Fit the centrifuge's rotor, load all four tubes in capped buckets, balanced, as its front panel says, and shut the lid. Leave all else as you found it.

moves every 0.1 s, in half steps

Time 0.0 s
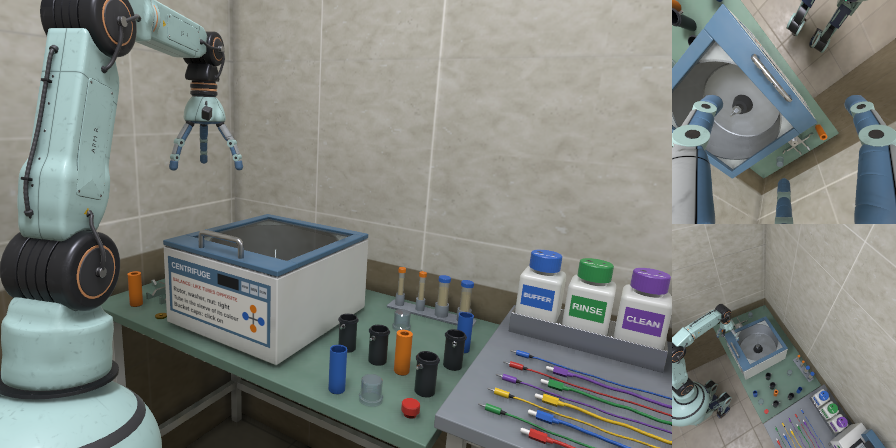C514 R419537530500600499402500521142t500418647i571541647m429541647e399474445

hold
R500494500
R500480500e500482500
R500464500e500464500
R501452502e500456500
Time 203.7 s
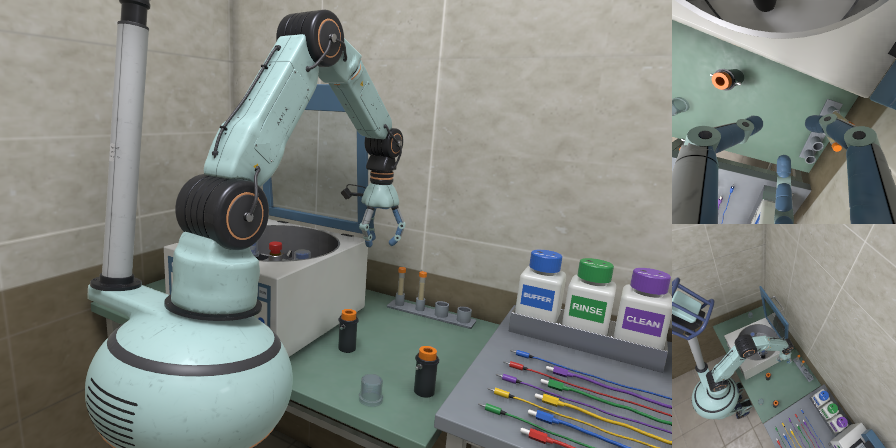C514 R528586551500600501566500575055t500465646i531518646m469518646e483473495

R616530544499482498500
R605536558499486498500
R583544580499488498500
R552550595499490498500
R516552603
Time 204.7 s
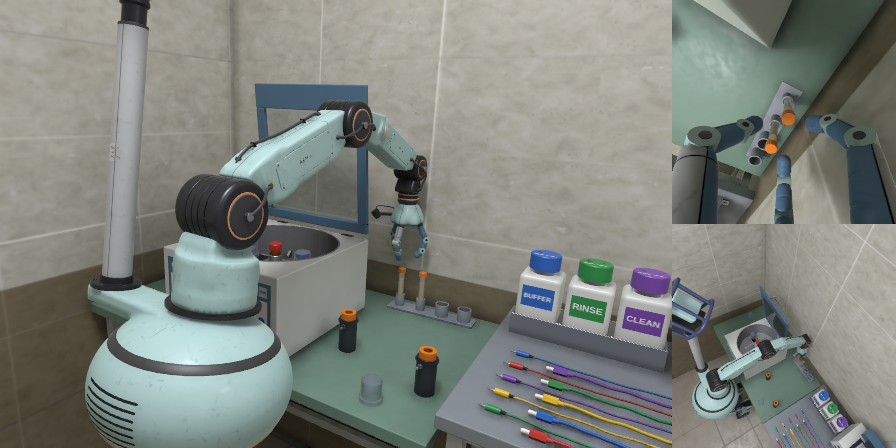C514 R548605584500600499555501584055t500465646i531518646m469518646e499511519

R499500503
hold
hold
hold
R499512503t500504500i496498500m503498500
R498524505503500501500
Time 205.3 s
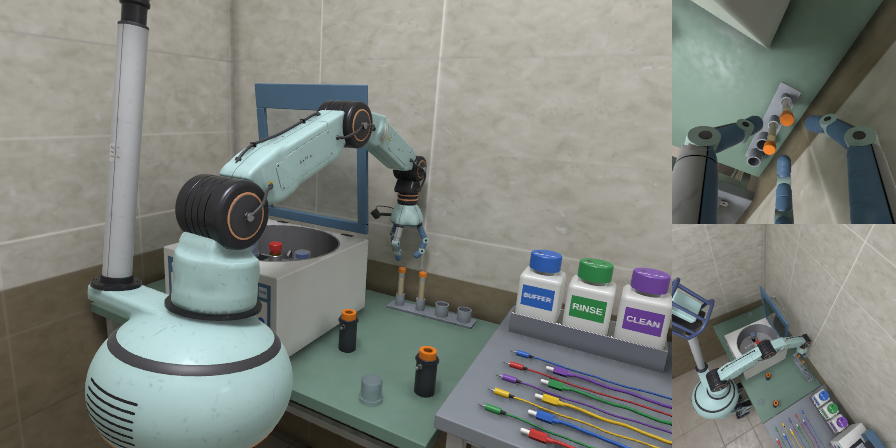C514 R548606585500600499555500584054t500465646i531518646m469518646e499512520

R497534508t500504500m504498500
R499538507t500504500i496498500m503498500
R500538504t500504500i496498500m503498500
R500530500t500504500i496498500m503498500
R500520500t500504500i496498500m503498500
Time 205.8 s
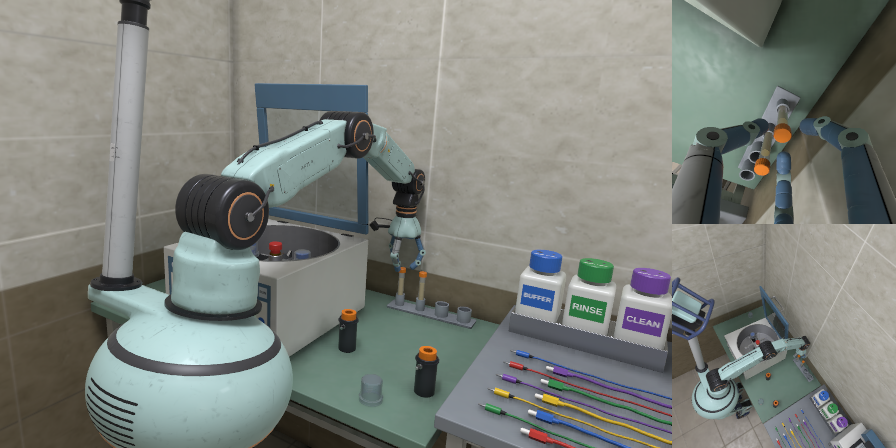C514 R547616586500600500555500584041t500472646i525514646m474515646e500517522

R500510500t500504500i496498500m503498500
R500504500t500504500i496498500m503498500
Rt500504500i496498500m499501500
R500500500500498500500t500504500i496498500
Rt500504500i496497500
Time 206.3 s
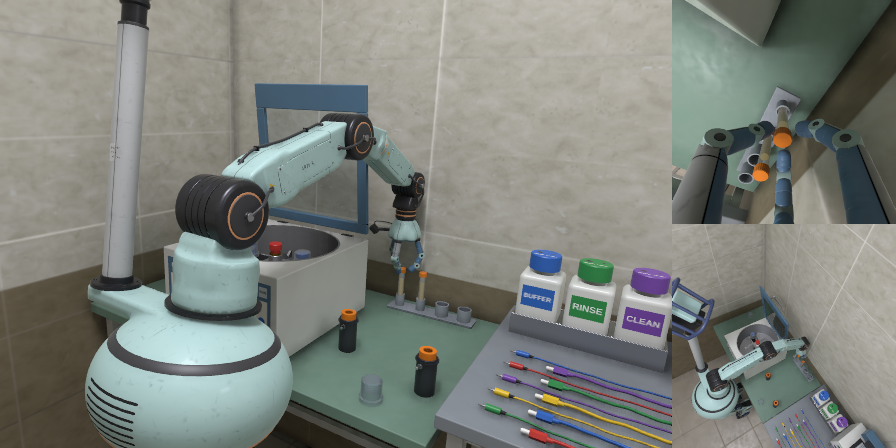C514 R547617586500600501554500584032t500478646i519512646m476514646e500518522

Rt500504500i496497500
Rt500504500i496497500
Rt500504500i496498500
Rt500504500i496498500
Rt500504500i496498500m499500500
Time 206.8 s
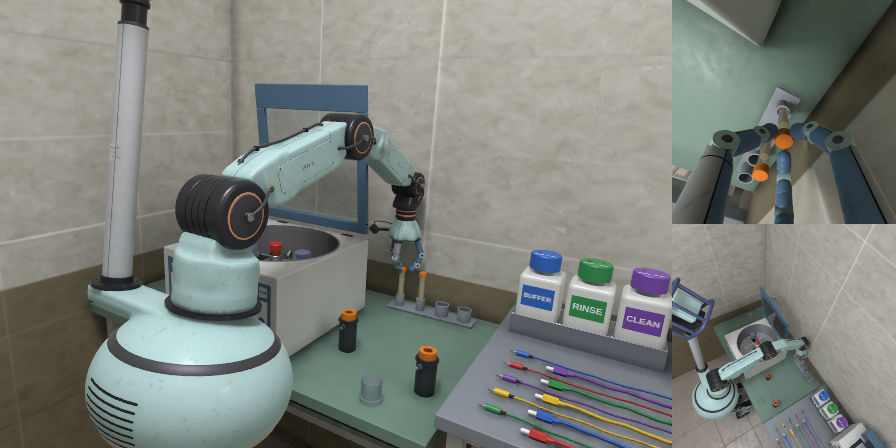C514 R547617586500600501554500584025t500484646i514508647m475515646e500518522

Rt500499500i499499499m500500501
Rt500503499i495497498m505497499
R500494500t500504498i494496497m508496498
R500478500
R502460499
